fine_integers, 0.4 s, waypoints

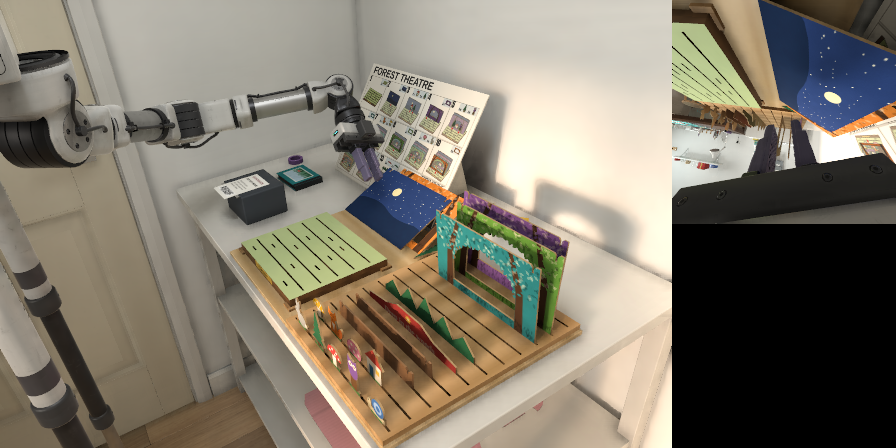R 809 -5 116, -13 -77 -63, 94 10 -31, 20. Base. Camera 270 -867 591, 39 77 -50, 86 -50 -9
80942,-517,11648,15460,19841,-10611,1973,0,0,0

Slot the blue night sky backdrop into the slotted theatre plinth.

83232,5813,11677,7435,22339,-14044,1973,-3,-47,-2
